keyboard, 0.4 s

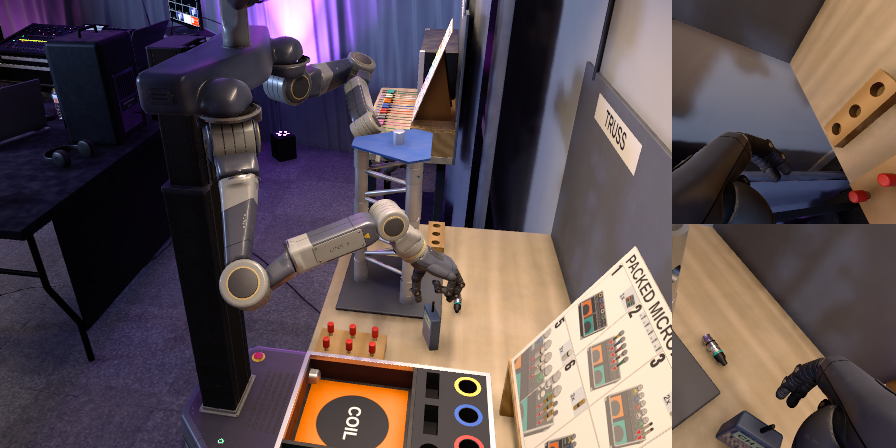R 203 729 966, -1 100 0, 99 1 13, 52, tips 15 13 125, 24 81 126, 7 80 126, -10 40 66, -21 39 59. L 183 689 1483, -1 88 48, -100 -2 1, 55, tips 14 -12 124, 24 -81 125, 7 -82 125, -10 -40 66, -21 -39 60. Base. Camera 861, -1 49 87, 100 2 0

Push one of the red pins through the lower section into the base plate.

R> f9 x1
